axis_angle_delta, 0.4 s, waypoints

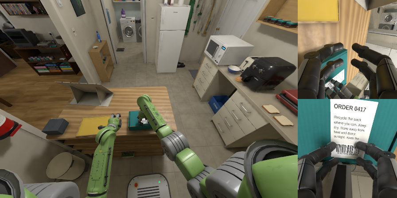R 524 -17 946, 1 1 -100, 15 -99 -1, 37, tips 19 -28 149, 18 25 147, -18 26 148, -18 -26 147. L 514 186 1028, 79 1 -61, 61 0 79, 15, tips 18 16 146, 18 -15 146, -18 -15 146, -18 16 146. Base. Head -6 48. Camera 108 -7 1678, 66 -7 -74, -10 -99 0

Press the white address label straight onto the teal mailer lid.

right position: 0.6 -5.3 4.6; rotation: 0.99 0.15 0.01 5.7; gripper: 6.6; thumb: 0.0 -1.4 -0.2; index: 0.0 1.7 -0.1; middle: 0.0 1.6 -0.1; ring: 0.0 -1.5 -0.1
left position: -0.8 0.7 0.4; rotation: -0.14 0.99 -0.02 0.1; gripper: 5.2; thumb: 0.0 2.0 0.0; index: 0.0 -2.0 0.0; middle: 0.0 -2.0 0.0; ring: 0.0 1.9 0.0
base: 0.0 0.0 0.0
head: -0.1 0.0
